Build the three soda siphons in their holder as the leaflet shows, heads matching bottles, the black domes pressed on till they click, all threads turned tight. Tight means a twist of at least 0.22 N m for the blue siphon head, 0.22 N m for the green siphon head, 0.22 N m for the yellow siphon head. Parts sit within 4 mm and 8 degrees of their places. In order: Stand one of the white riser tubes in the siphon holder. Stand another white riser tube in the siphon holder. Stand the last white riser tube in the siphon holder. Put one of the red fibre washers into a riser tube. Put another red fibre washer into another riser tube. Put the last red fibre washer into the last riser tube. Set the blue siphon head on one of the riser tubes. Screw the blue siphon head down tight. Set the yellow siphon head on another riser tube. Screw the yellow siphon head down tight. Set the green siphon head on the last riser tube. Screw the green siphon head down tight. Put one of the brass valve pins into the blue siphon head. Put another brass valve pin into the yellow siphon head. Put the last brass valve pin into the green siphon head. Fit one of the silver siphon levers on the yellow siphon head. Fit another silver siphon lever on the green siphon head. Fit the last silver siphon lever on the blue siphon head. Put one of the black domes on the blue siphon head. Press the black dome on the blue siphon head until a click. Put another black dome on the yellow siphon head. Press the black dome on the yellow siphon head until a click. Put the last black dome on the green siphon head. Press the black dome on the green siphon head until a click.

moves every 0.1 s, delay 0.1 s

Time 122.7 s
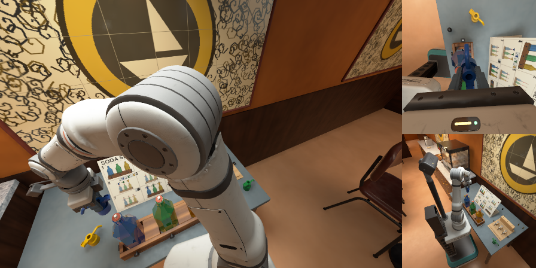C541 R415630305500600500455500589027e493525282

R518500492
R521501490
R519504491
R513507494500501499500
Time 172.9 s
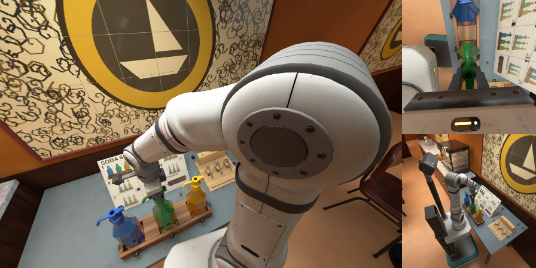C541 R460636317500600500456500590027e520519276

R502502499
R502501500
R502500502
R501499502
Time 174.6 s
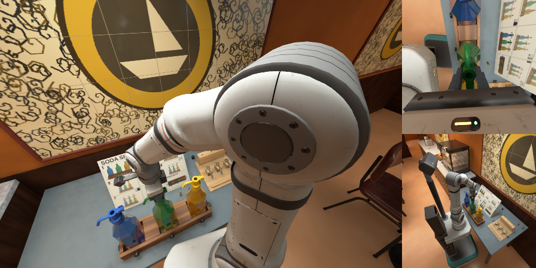C541 R460639317500600500455500590027e518519277

R500502500500534500500
R500503500500542501500
R500503500500546501500
R500503500500547501500
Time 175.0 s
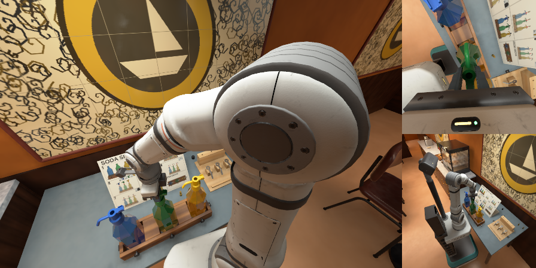C541 R460639317500600500498500600027e518519278

R500503500500548501500
R500503500500546501500
R501503500500539501500
R501503500500529501540
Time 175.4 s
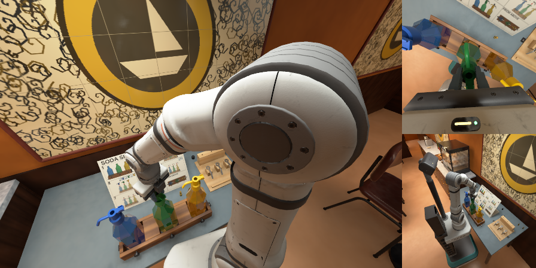C541 R460639317500600500561500579027e518519278

R501503500500517501540
R501503500500507500540
R500501501500501500540
R499499500500500501540
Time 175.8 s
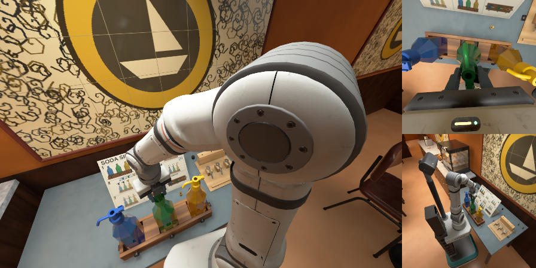C541 R461640317500600500580500559041e518519278

R500499500500500501535
hold
hold
hold
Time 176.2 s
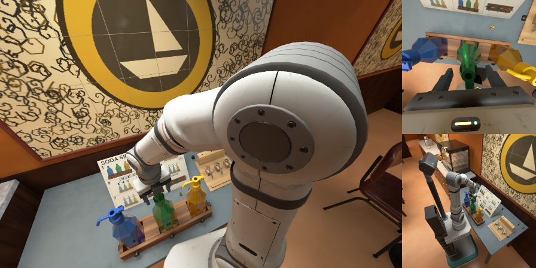C541 R461639317500600500580500560077e518519278

hold
hold
hold
R494500512500487500500
R488500524500473499500
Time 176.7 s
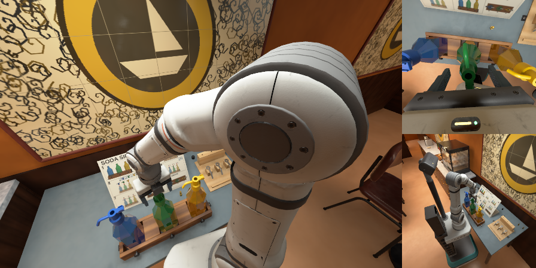C541 R460639318500600500579500561085e518519278

R486500533500463499500
R488500535500457500500
R494500534501454500500
R499500531501454500500
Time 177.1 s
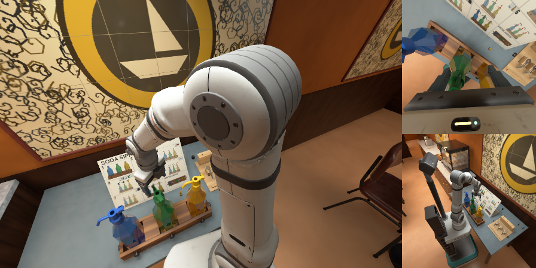C541 R455639331500600499535501594085e511521285

R506500521501454500500
R512500509501454499500
R514500493501453499500
R513500481500456500500
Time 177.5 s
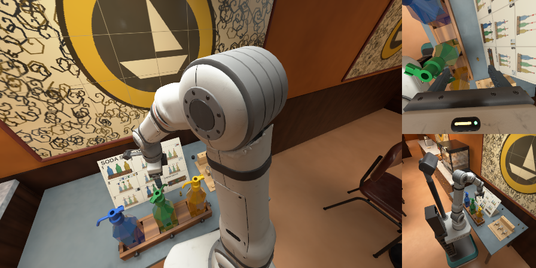C541 R458639338500600500469500595085e509522289

R514500473500472500500
R512500470
R504500468
R494501469
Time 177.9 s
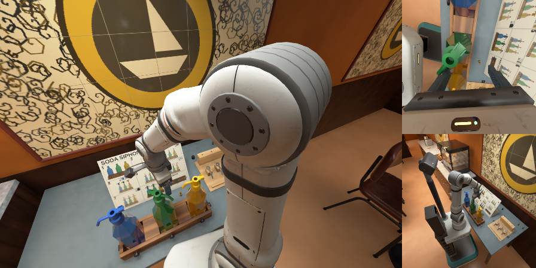C541 R463640327500600500439500579085e515520282

R483501474
R475500480
R470500490
R468500501
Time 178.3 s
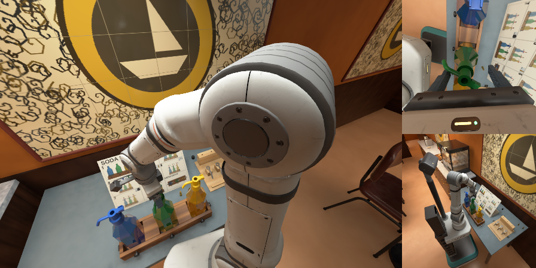C541 R455640317500600501439500580085e515519279

R471500513
R476500522
R486500528
R496500532
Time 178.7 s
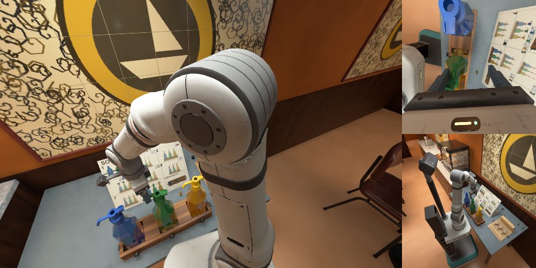C541 R444640323500600500439500579086e506522284

R508501531
R517500527
R526500518
R531500509
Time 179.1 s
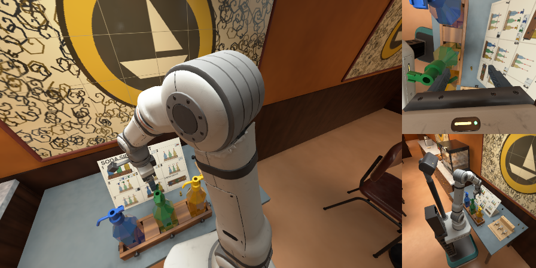C541 R448640335500600500439500580085e504523290

R532500497
R529500487
R522500478
R514501472
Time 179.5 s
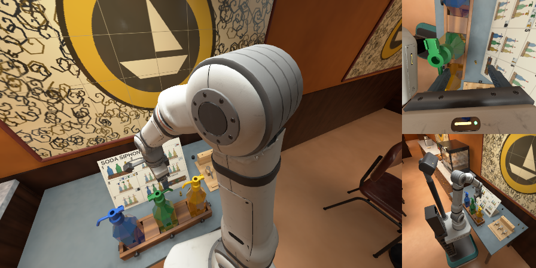C541 R461640333499600500440500580085e512521286

R503501468
R493500469
R482500474
R474500481
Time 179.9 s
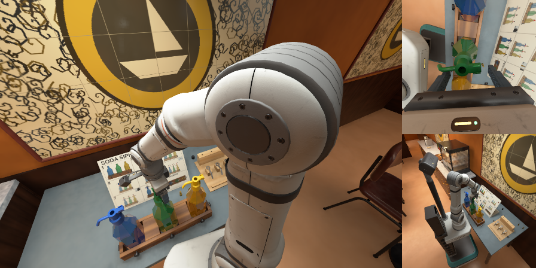C541 R461640321500600500439500580085e517519280

R469500492
R468500502
R471500514
R477500523
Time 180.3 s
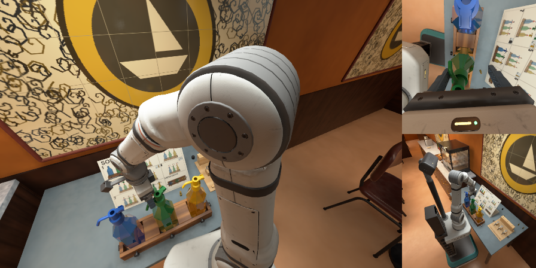C541 R448641318500600500439500580085e510520282

R487500529
R498500532
R509500530
R518500526
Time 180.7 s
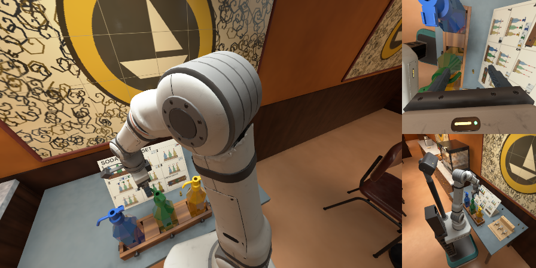C541 R444641330500600500439500580086e503523288

R527501517
R532500508
R532500496
R528500486
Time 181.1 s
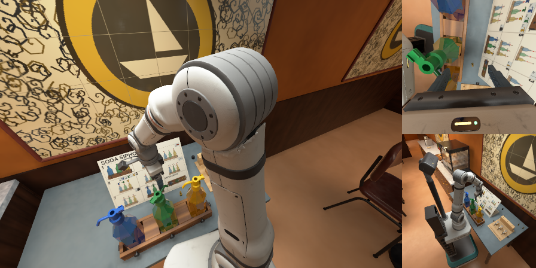C541 R455641336500600500440500580085e507522289

R521500477
R513500471
R502500468
R492500469
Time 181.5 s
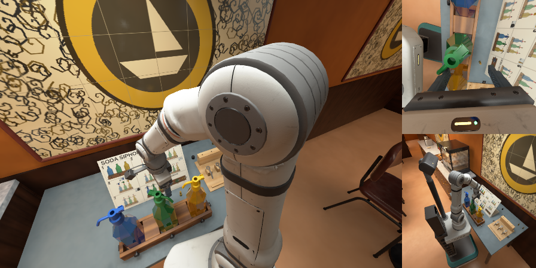C541 R463641326500600500440500580085e515520282

R482500475
R478501482
R479501491
R485500497
